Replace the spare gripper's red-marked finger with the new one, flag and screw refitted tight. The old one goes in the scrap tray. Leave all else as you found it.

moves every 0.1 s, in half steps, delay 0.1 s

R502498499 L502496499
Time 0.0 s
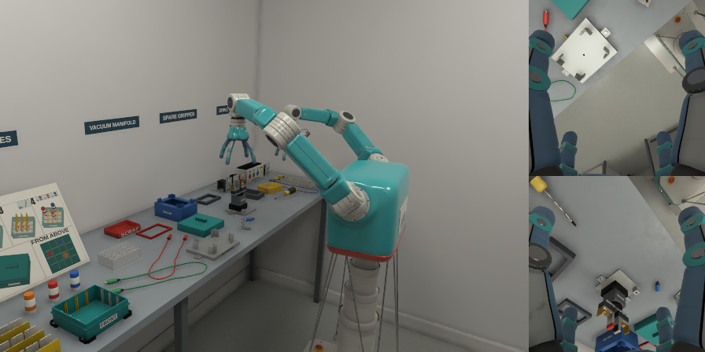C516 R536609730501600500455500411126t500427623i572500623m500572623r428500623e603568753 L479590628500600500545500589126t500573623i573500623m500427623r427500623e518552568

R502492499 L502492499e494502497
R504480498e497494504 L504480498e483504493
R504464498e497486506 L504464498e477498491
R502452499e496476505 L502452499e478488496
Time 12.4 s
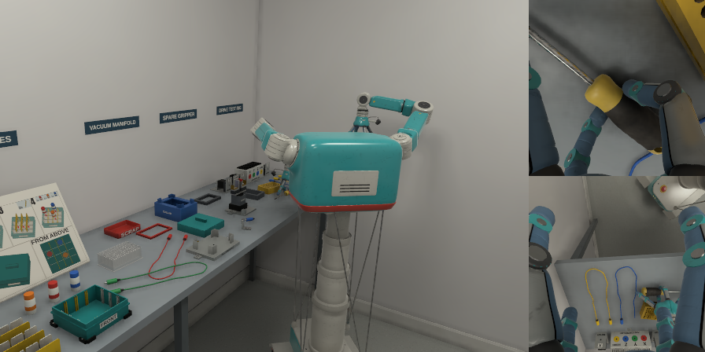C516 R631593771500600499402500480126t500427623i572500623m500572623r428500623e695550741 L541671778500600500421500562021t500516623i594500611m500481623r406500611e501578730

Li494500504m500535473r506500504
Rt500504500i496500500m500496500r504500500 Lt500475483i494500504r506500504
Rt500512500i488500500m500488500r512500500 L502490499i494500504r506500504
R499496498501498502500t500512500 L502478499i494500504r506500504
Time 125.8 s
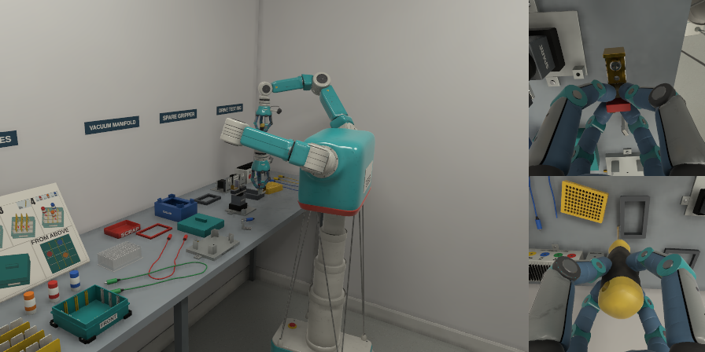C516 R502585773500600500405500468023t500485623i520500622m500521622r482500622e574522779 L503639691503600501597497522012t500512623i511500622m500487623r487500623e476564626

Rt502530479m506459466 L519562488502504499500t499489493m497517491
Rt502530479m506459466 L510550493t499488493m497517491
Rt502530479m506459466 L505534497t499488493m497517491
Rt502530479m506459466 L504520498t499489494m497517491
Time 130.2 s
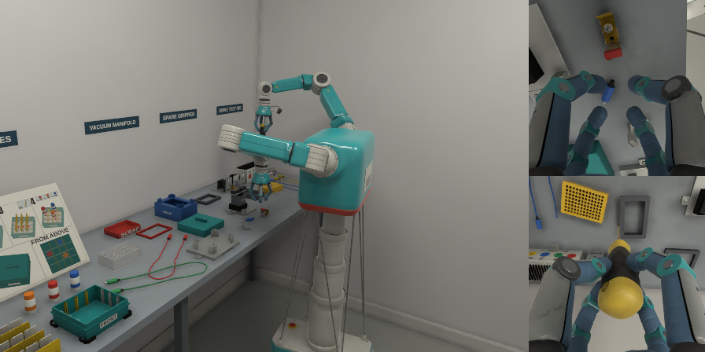C516 R502585773500600500405500468023t500485623i520500622m500521622r482500622e574522779 L502649682502600502600499497032t500523623i522500623m500477623r477500623e473570621

Rt502530479m506459466 L452498412498576501500
Rt502530479m506459466 L452500412498578501500
Rt502530479m506459466 L455502418496578502500e512494415
Rt502530479m507459466 L460508428496572502500e514492427
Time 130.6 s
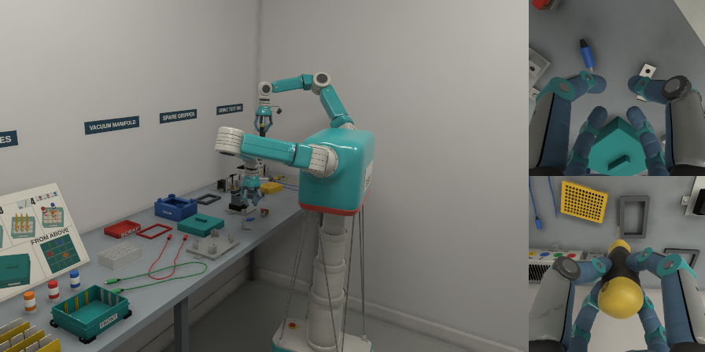C516 R502585773500600500405500468023t500485623i520500622m500521622r482500622e574522779 L491649663501600501583500444032t500523623i522500623m500477623r477500623e473568600

Rt502530479m507459466 L471518450498550501500
Rt502530479m507459466 L482526466498524501500
Rt502530479m507459466 L492524484
Rt502530479m507459466 L498518496
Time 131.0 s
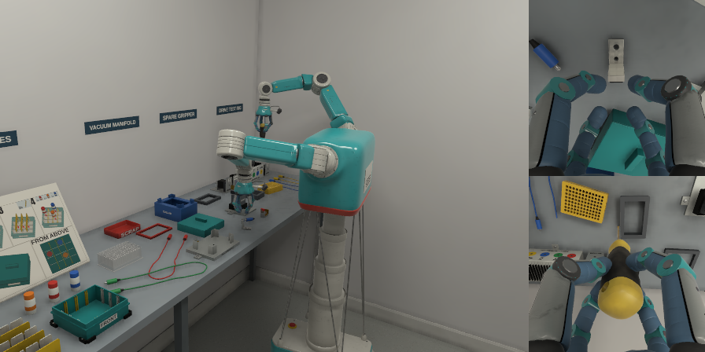C516 R502585773500600500405500468023t500485623i520500622m500521622r482500622e574522779 L485653653500600500562500421032t500523623i522500623m500477623r477500623e475569588

Rt502530479m507459466
Rt502530479m507459466 L503500501
Rt502530479m507459466
Rt502530479m507459466
Rt502530479m507459466 L502498499
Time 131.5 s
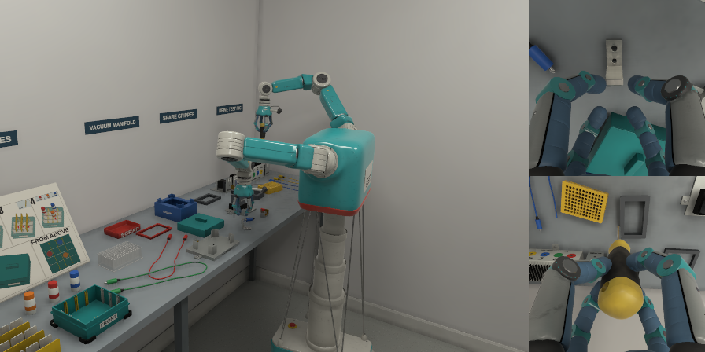C516 R502585773500600501405500468023t500485623i520500622m500521622r482500622e574522779 L485655653500600500562500422032t500523623i522500623m500477623r477500623e475570588

Rt502530479m507459466 L503506501
Rt502530479m507459466 L503514501
Rt502530479m507459466 L504526503
Rt502530479m507459466 L504536503503500501500
Rt502530479m507459466 L503536501
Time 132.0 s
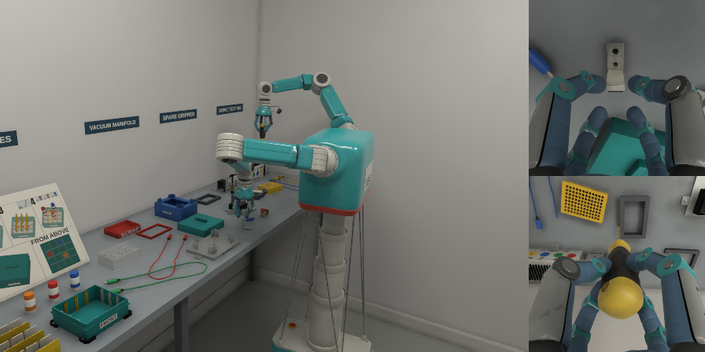C516 R502585773500600501405500468023t500485623i520500622m500521622r482500622e574522779 L485659654500600500562500422032t500523623i522500623m500477623r477500623e474573590

Rt502530479m507459466 L502530499
Rt502530479m507459466 L502518499
Rt502529479m507459466 L502508499
Rt502529479m507459466
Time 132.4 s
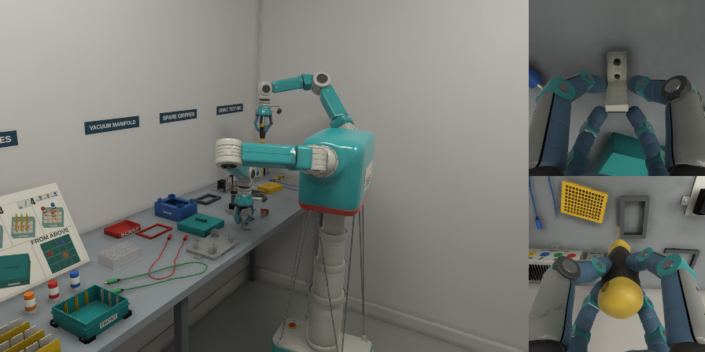C516 R502585773500600501405500468023t500485623i520500622m500521622r482500622e574522779 L485666654500600501562501422032t500523623i522500623m500477623r477500623e474577591

Rt502530479m507459466
Rt502530479m507459466
Rt502529479m507459466
Rt502529479m507459466 Lt500496500i496500500m500505500r505500500
Rt502529479m507459466 Lt500495500i495500500m500506500r506500500
Rt502529479m507459466 Lt500495500i495500500m500506500r506500500
Rt502529479m507459466 Lt500495500i495500500m500506500r506500500
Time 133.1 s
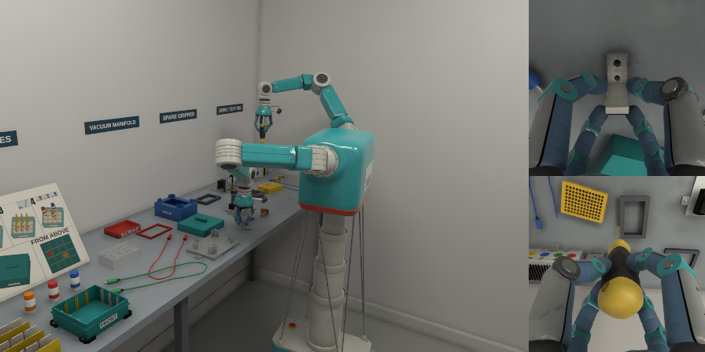C516 R502585773500600501405500468023t500485623i520500622m500521622r482500622e574522779 L485666654500600501562501421026t500520623i520500623m500480624r480500624e474578591

Rt502529479m507459466 Lt500495500i495500500m500506500r506500500
Rt502529479m507459466 Lt500495500i495500500m500506500r506500500
Rt502529479m507459466 Lt500495500i494500500m500507499r507500499
Rt502529479m507459466 Lt500497498i496500498m500506497r505500497
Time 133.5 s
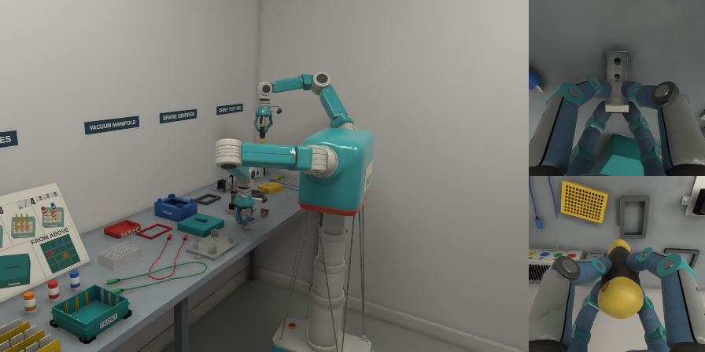C516 R502585773500600501405500468023t500485623i520500622m500521622r482500622e574522779 L485666654500600501562501421015t500514624i515500624m500486624r485500624e474578591

Rt502529479m507459466 Lt500493496i489500494m500512493r512500493
Rt502529479m507459466 Lt500489493i484500490m500517489r517500489
Rt502529479m507459466 Li483500490m500518490r518500490
Rt502529480m507459467 L502492499i484500491m500517490
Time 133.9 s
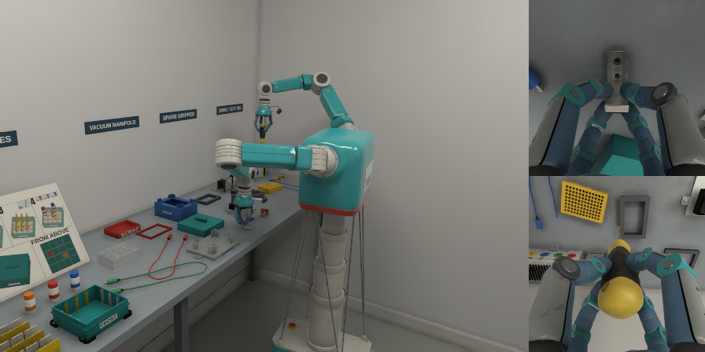C516 R502585773500600501405500468023t500485623i520500622m500521622r482500622e574522779 L485666654500600501562501422012t500513623i513500623m500487623r487500623e474578591

Rt502529480m507459467 L502482499
Rt502529479m507459466 L500470500
Rt502529479m507459466 L502464499
Rt502529480m507459467 L502468499
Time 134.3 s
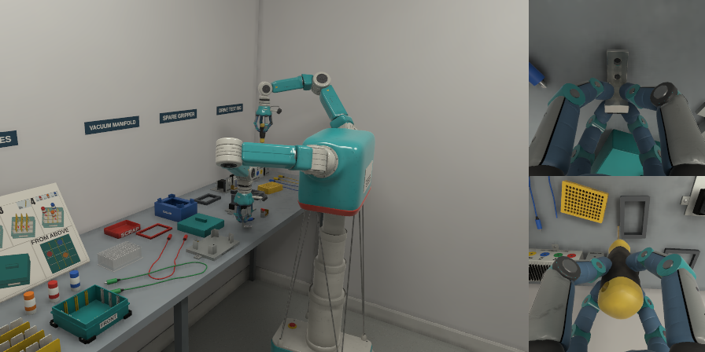C516 R502585773500600501405500468023t500485623i520500622m500521622r482500622e574522779 L485663654500600501562501421012t500513623i513500623m500488623r487500623e474576590

Rt502529480m507459467 L503478501
Rt502529480m507459467
Rt502529480m507459467 L502494499
Rt502529480m507459467
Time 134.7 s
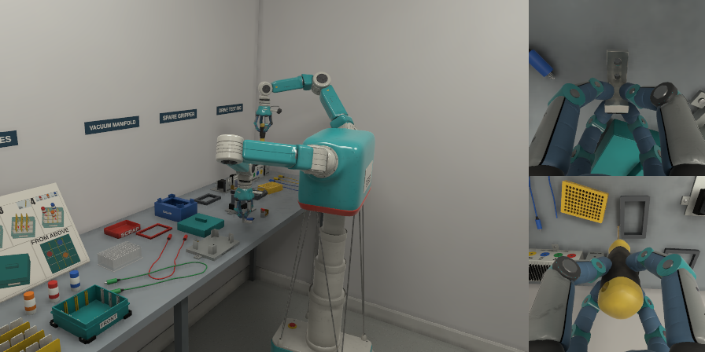C516 R502585773500600501405500468023t500485623i520500622m500521622r482500622e574522779 L485659654500600501562501421012t500513623i513500623m500488623r487500623e474573589

Rt502529480m507459467
Rt502529480m507459467 L501496502500498500500
Rt502529480m507459467 L499488507500494500500
Rt502529480m507459467 L498476517500488500500
Rt502529480m507459467 L495458534500478500500
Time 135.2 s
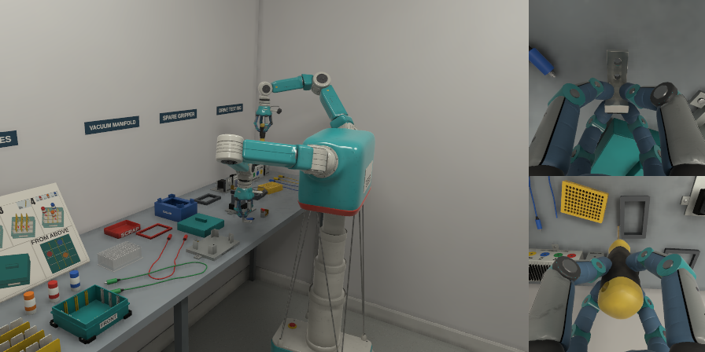C516 R502585773500600501405500468023t500485623i520500622m500521622r482500622e574522779 L485658655500600501563501423012t500513623i513500623m500488623r487500623e474573589

Rt502529480m507459467 L495442550500466500500e497466542
Rt503529480m507459467r534500474 L492428563500458500500
Rt503529480m507459467 L491422568500454500500
Rt503529479i457500459m507459466 L490418571500452500500
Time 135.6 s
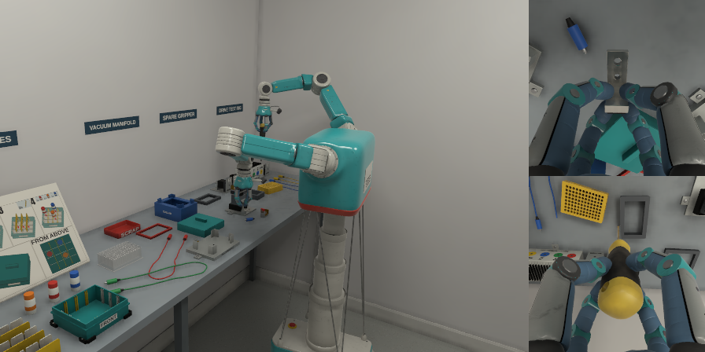C516 R502585773500600501405500468023t500485623i520500622m500521622r482500622e574522779 L484647665500600500580500439012t500513623i513500623m500488623r487500623e474567597

Rt503529479m507459466 L490418571500452500500
Rt503529479m507459466 L491424573501452502500
Rt503529480i458500460m507459466 L491434573501452502500
Rt502529480m507459466r535500473 L493450576500456500500
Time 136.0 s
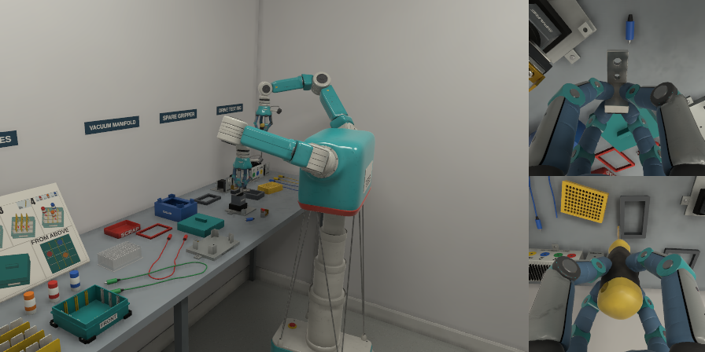C516 R502585773500600501405500468023t500485623i520500622m500521622r481500622e574522779 L481630680500600500596500472012t500513623i513500623m500488623r487500623e475559610

Rt502529479m507459466 L493466581500460500500
Rt503529479m507459466 L492480583501460502500e518492581
Rt503529479m507459466 L494490582501460502500
Rt503529479m507459466 L495500577501462502500
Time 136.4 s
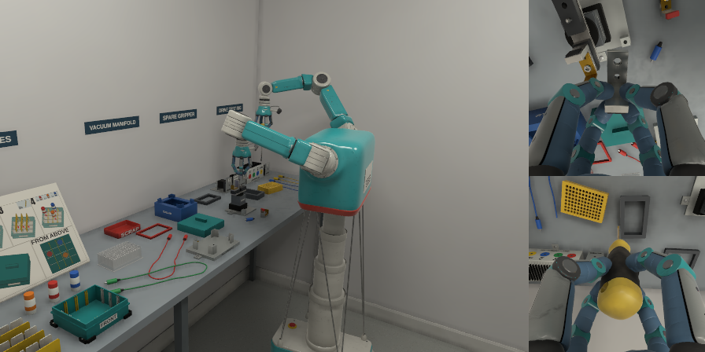C516 R502585773500600501405500468023t500485623i520500622m500521622r481500622e574522779 L479623698500600499600500504012t500513623i513500623m500488623r487500623e478556626

Rt503529479m507459466 L496508565501464502500
Rt503529479m507459466 L496518545501478502500
Rt503529479m507459466 L501528527
Rt503529479m507459466 L501536511500500500500
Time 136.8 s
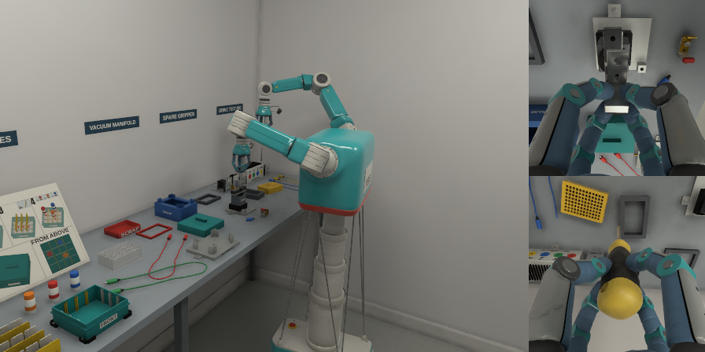C516 R502585773500600501405500468023t500485623i520500622m500521622r481500622e574522779 L478625712499600499596501528012t500513623i513500623m500488623r487500623e482559641

Rt503529479m507459466 L501534502
Rt503529480m507459466 L502526499
Rt503529480m507459466 L502514499
Rt503529480m507459466 L502504499
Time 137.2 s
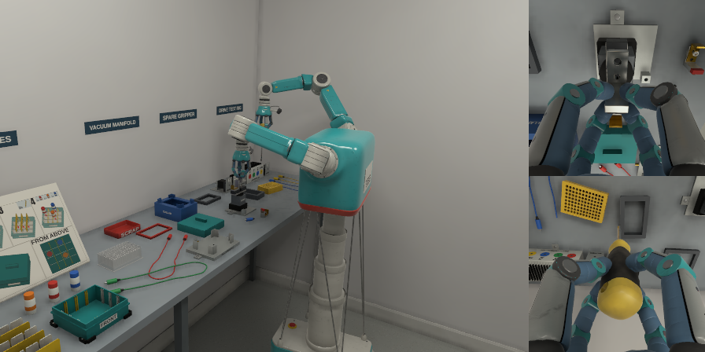C516 R502585773500600501405500468023t500485623i520500622m500521622r481500622e574522779 L478633714499600499596501528012t500513623i513500623m500488623r487500623e482564643

Rt503529480m507459466
Rt503529480m507459466
Rt503529480m507459467
Rt503529480i458500461m507459467
Rt503529480m507459466 L502498499
Rt503529480m507459467 L501500497
Rt503529480m507459467 L501502497498498501500
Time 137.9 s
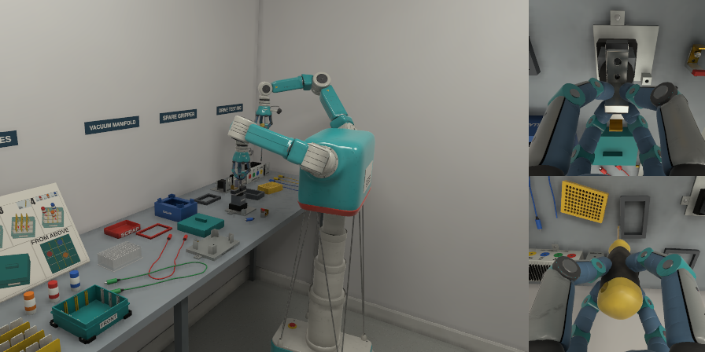C516 R502585773500600500405500468023t500485623i520500622m500521622r481500622e574522779 L478634714499600499596501528012t500513623i513500623m500488623r487500623e482564643

Rt503529480m507459467 L501502497
Rt503529480m507459467 L502502499
Rt503529480m507459467 L502504499
Rt503529480m507459467 L504506498
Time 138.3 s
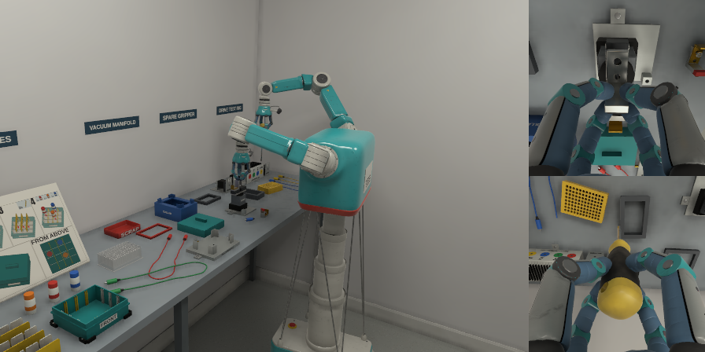C516 R502585773500600500405500468023t500485623i520500622m500521622r481500622e574522779 L478635714499600498596501529012t500513623i513500623m500488623r487500623e482565643

Rt503529480m507459467 L504508498
Rt503529480m507459467 L502508499
Rt503529480m507459467 L502508499
Rt503529480m507459467 L502506499
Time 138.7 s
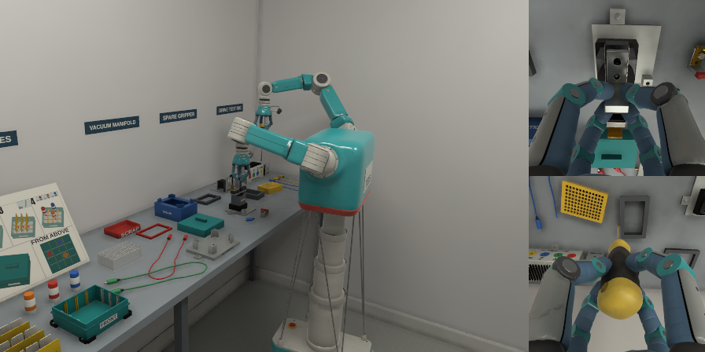C516 R502585773500600500405500468023t500485623i520500622m500521622r481500622e574522779 L478637713499600498596501529012t500513623i513500623m500488623r487500623e482566644

Rt503529480m507459467 L502502499
Rt503529480m507459467 L502500499
Rt503529480m507459467
Rt503529480m507459467
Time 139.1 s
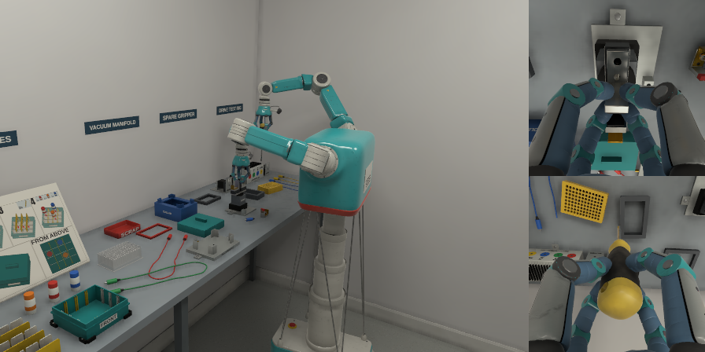C516 R502585773500600501405500468023t500485623i520500622m500521622r481500622e574522779 L478639713499600498596501529012t500513622i513500623m500488623r487500623e482567644

Rt503529480m507459467
Rt502529480m507459467 Lt500493496i487500493m500513493r512500493
Rt502529480m507459467 Lt500497499i496500498m500504498r504500498
Rt502529480m507459467 Lt500501500i501500500m500499500r499500500
Rt502529480m507459467 Lt500502500i502500500m500498500r498500500
Rt502529480m507459466r535500472 Lt500503500i503500500m500497500r497500500
Rt502529480m507459466 Lt500504500i504500500m500497500r496500500
Rt502529480m507459466 Lt500508500i508500500m500492500r492500500
Rt502529480m507459466 Lt500506500i506500500r494500500
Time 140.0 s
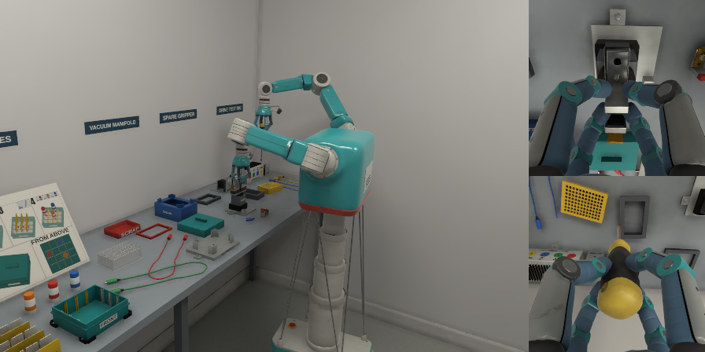C516 R502585773500600501405500468023t500485623i520500622m500521622r481500622e574522779 L478639713499600498596501529019t500516623i517500623m500484624r483500623e481567644

Rt502529480m507459466
Rt502529480m507459466 Lm500498499
Rt502529480m507459466
Rt502529480m507459466 L502492499
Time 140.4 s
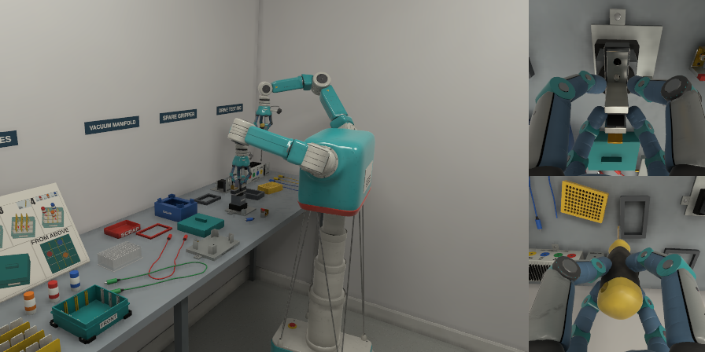C516 R502585773500600501405500468023t500485623i520500622m500521622r481500622e574522779 L478639713499600498596501529031t500522623i522500623m500477623r478500623e481567644

Rt502529480m507459466 L502486499
Rt502529479m507459466 L502474499
Rt502529479m507459466 L502464499
Rt502529480m507459466 L503456501
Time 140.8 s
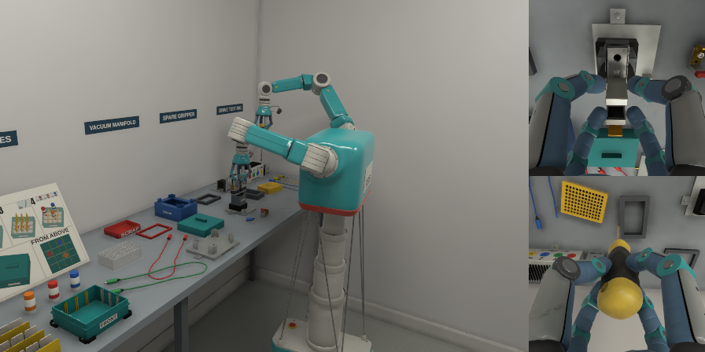C516 R502585773500600501405500468023t500485623i520500622m500521622r481500622e574522779 L478635713499600498596501529031t500522623i522500623m500477623r478500623e482566643

Rt502529480m507459466 L502454499
Rt502529480m507459466 L502462499
Rt502529480m507459466 L502472499
Rt502529480m507459466
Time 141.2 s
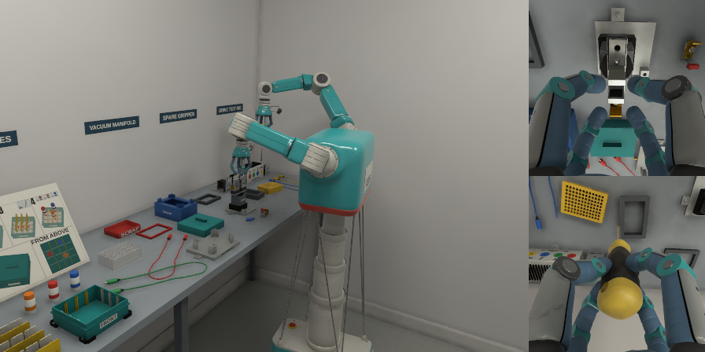C516 R502585773500600501405500468023t500485623i520500622m500521622r481500622e574522779 L478627713499600498596501529031t500522623i522500623m500477623r478500623e482561643

Rt502529480m507459466 L502492499
Rt502529480m507459466
Rt502529480m507459466
Rt502529480m507459466 Lt500501501i501500500m500500501r499500500
Rt502529480m507459467 Lt500508503i511500503m500493503r489500503
Rt502529480m507459467 Lt500524505i533500504m500477505r464500503
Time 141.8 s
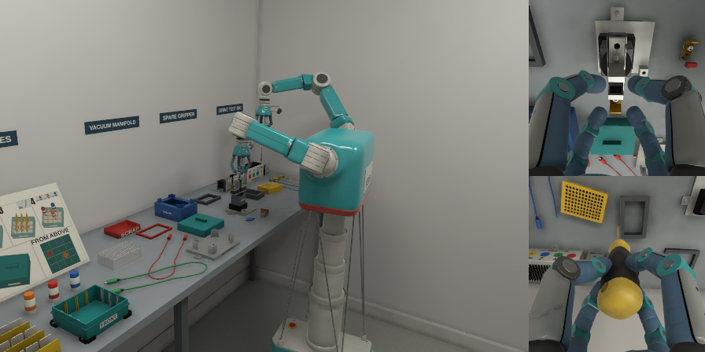C516 R502585773500600501405500468023t500485623i520500622m500521622r481500622e574522779 L478626713499600498596501529033t500523623i523500623m500477623r477500624e483561642

Rt502529480m507459467 Lt500536502i555500496m500461502r443500494
Rt502529480m507459467 Lt500539498i559500484m500458498r442500485
Rt502529480m507459467 Lt500526496i542500483m500470495r465500487
Rt502529480m507459467 Lt500515496i522500487
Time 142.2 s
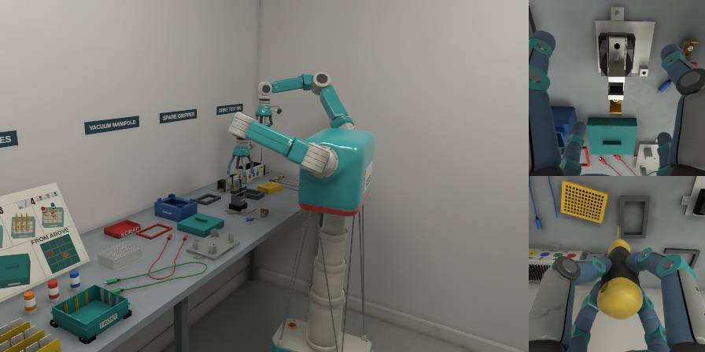C516 R502585773500600501405500468023t500485623i520500622m500521622r481500622e574522779 L478626713499600498596501529113t500563626i580500619m500437627r418500619e483561642

Rt502529480m507459467 Li510500492r491500493
Rt502529480m507459467 Lr491500493
Rt502529480m507459467 L504498498t500496500m500504500
Rt502529480m507459467 L511496494500496500500t500487500m500512500
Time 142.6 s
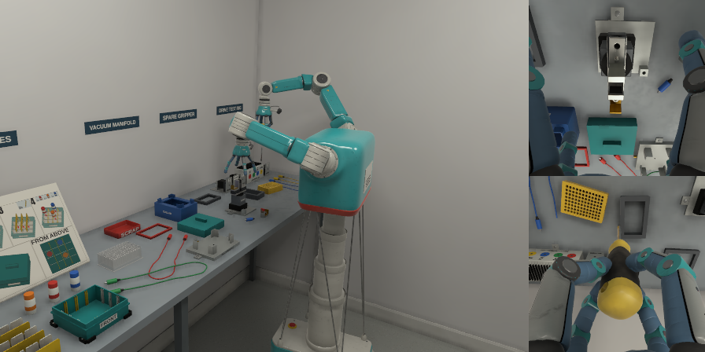C516 R502585773500600501405500468023t500485623i520500622m500521622r481500622e574522779 L478626713499600498596501529126t500573623i592500612m500428623r406500610e483561642

Rt502529480i458500462m507459467 L523494488500492500500m500512500
Rt502529480m507459467r536500472 L542492480500486500500t500490499m500510499e502474486
Rt502529480m507459467 L558492469501480502500t500494499m500510499
Rt502529480m507459467 L573496462500474500500t500495500m500511500
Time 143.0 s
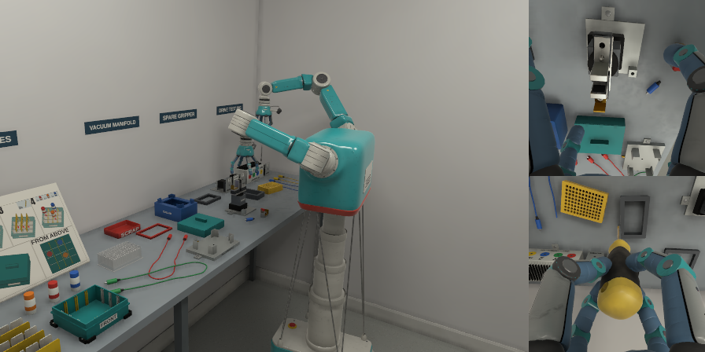C516 R502585773500600500405500468023t500485623i520500622m500521622r481500622e574522779 L484625710499600498593502536103t500558623i592500612m500442623r403500608e483558641

Rt502529480m508459467 L581504460500470500500t500495500m500512500
Rt502529480m508459467 L576522464498462501500t500494500m500513500
Rt502529480m508459467 L568542471499454503500t500493500m500512500
Rt502529480m508459467 L559564476499448503500t500492500m500512500
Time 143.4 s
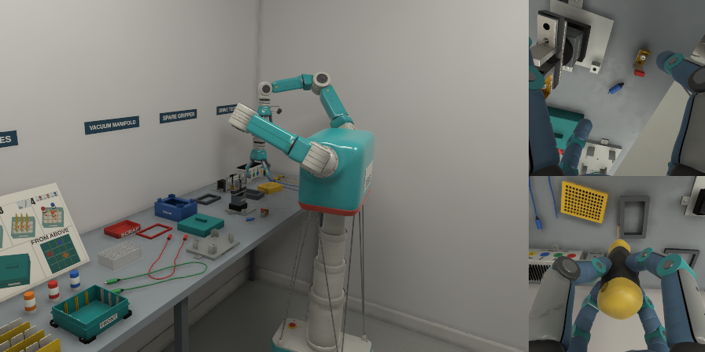C516 R502585773500600501405500468023t500485623i520500622m500521622r482500622e574522779 L500629702499600497581503558082t500551623i592500612m500456623r403500608e483552637

Rt502529480m508459467 L551576480499446503500t500492500m500512500
Rt502529480m508459467 L538582487499452503500t500492500m500512500e508522537
Rt502529480m508459467 L529580491499462503500t500489500m500512500e509526538
Rt502529480m508459467 L521568493499478503500t500488500m500512500
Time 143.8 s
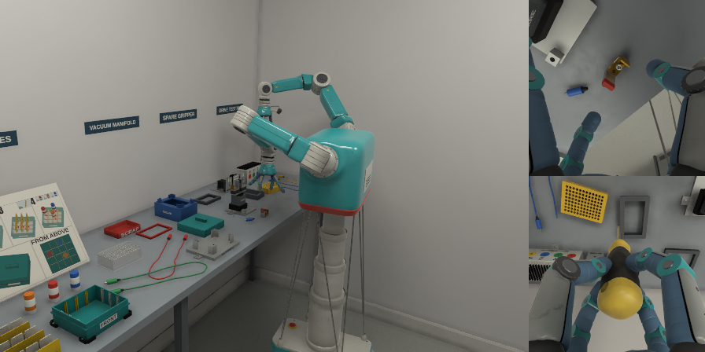C516 R502585773500600501405500468023t500485623i520500622m500521622r482500622e574522779 L510646698498600496555505583058t500541623i592500612m500470623r403500608e485555642

Rt502529480m508459467 L512554493t500488500m500512500
Rt502529480m508459467 L505536497t500488500m500513500
Rt502529480m508459467 L502520499t500488500m500506500
Rt502529480m508459467 L500508500t500488500m500506500
